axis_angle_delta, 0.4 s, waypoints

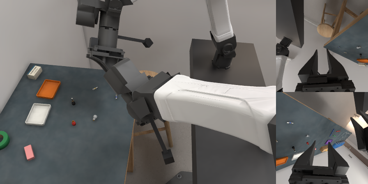R 406 -97 135, 3 71 -70, -43 64 63, 38. L 285 7 131, -2 -68 -73, 84 39 -39, 27. Camera 288 394 673, 7 -64 -76, -99 -12 1

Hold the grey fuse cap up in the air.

right position: 2.2 1.5 -1.7; rotation: -0.29 -0.62 0.73 23.4
left position: 1.5 -2.9 -1.6; rotation: 0.34 -0.72 -0.60 23.7
